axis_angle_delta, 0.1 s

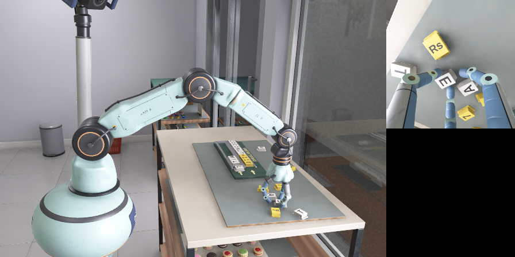R 625 -56 28, 0 0 -100, -17 99 0, 40, tips 0 -27 147, 24 14 147, -24 14 147. Base. Camera 102 -1073 658, 19 93 -31, 98 -20 1

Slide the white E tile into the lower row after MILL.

position: 0.0 0.0 -0.3; rotation: -0.04 -0.97 0.25 0.2; gripper: 1.6; thumb: 0.0 1.3 0.0; index: -1.1 -0.6 0.0; middle: 1.1 -0.6 0.0
base: 0.0 0.0 0.0
